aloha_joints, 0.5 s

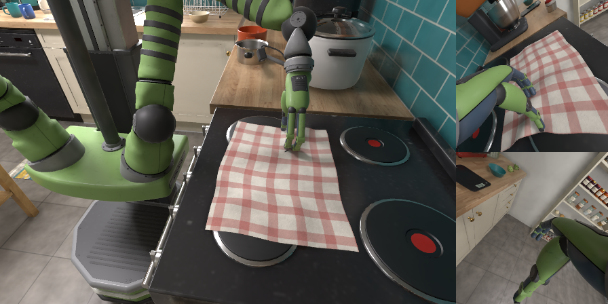R joints -51 42 -29 49 -16 69 29, 683 50 1118, 0 0 -100, 100 0 0, 118, tips 15 -28 141, 23 110 144, 6 110 144. L joints 30 -34 -41 118 5 54 -71, 118 618 935, -3 0 -100, -98 -18 3, 62, tips 15 -1 145, 23 -77 143, 6 -79 144. Torso joints 268. Camera 637 550 1303, -76 -12 -64, -15 99 -1
[0.531, -0.601, -0.710, 2.059, 0.087, 0.947, -1.234, 0.52, 0.015, -0.001, 0.145, 0.023, -0.077, 0.143, 0.006, -0.079, 0.144, -0.886, 0.733, -0.504, 0.862, -0.280, 1.202, 0.498, 1.00, 0.015, -0.028, 0.141, 0.023, 0.110, 0.144, 0.006, 0.110, 0.144, 0.268]

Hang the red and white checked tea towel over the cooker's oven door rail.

[0.547, -0.580, -0.693, 2.056, 0.069, 0.955, -1.215, 0.05, 0.015, -0.038, 0.147, 0.021, -0.054, 0.139, 0.006, -0.062, 0.141, -0.886, 0.734, -0.504, 0.859, -0.280, 1.204, 0.498, 1.00, 0.015, -0.028, 0.141, 0.023, 0.110, 0.144, 0.006, 0.110, 0.144, 0.268]
